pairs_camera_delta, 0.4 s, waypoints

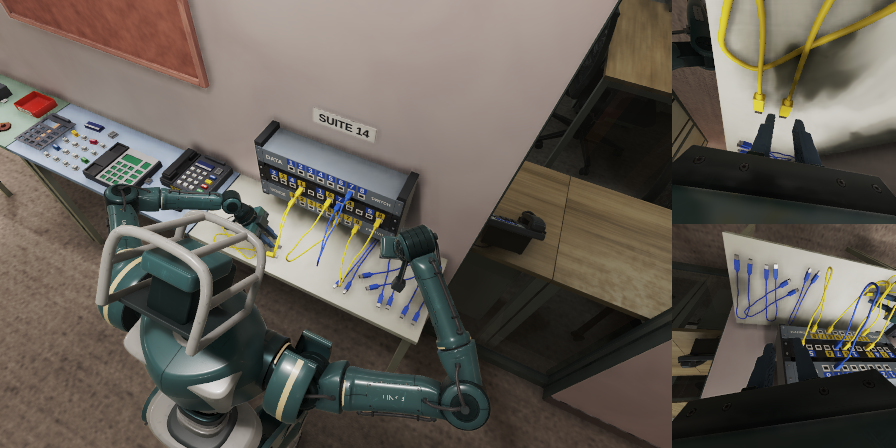R 155 73 970, -1 17 99, -100 -7 0, 26. L -220 57 1344, 52 61 60, 24 -78 58, 26. Base. Camera 1929, 4 -59 -81

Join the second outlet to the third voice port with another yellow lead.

R: position x=+0 y=+0 z=+0 | L: position x=-3 y=+14 z=+18 rotation rx=+0.7 ry=-1.4 rz=+0.4
